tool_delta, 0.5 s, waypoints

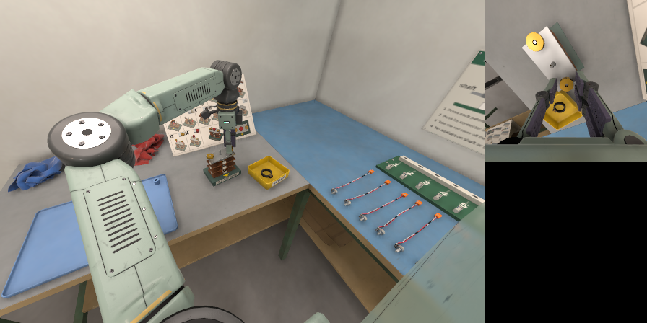R -48 396 548, 0 100 0, 3 0 100, 31. Base. Camera 1319, 0 65 76, 100 0 0

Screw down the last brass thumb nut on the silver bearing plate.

R500500500500500486478 B500500500
